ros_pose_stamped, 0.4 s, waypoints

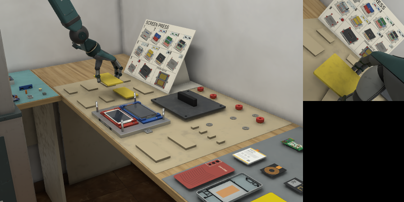R 75 -554 88, 0 -1 -100, 0 -100 1, 68, tips 15 4 124, 21 87 125, 4 88 125. Base. Camera -1332 78 568, 80 -48 -36, -53 -85 -3
pose: {position: {x: 0.0750, y: -0.5542, z: 0.0880}, orientation: {x: 1.000, y: -0.002, z: 0.002, w: 0.007}}
gripper: {position: 0.0681}
thumb: {thumb_x: 0.0153, thumb_y: 0.0044, thumb_z: 0.1244}
index: {index_x: 0.0212, index_y: 0.0874, index_z: 0.1255}
middle: {middle_x: 0.0040, middle_y: 0.0875, middle_z: 0.1255}
base: {forward: 0.0000, left: 0.0000, turn_left: 0.000}

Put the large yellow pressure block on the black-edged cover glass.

pose: {position: {x: 0.0753, y: -0.5542, z: 0.0882}, orientation: {x: 1.000, y: -0.002, z: 0.001, w: 0.007}}
gripper: {position: 0.0535}
thumb: {thumb_x: 0.0153, thumb_y: 0.0124, thumb_z: 0.1245}
index: {index_x: 0.0211, index_y: 0.0830, index_z: 0.1256}
middle: {middle_x: 0.0040, middle_y: 0.0846, middle_z: 0.1252}
base: {forward: -0.1192, left: 0.0000, turn_left: -0.001}
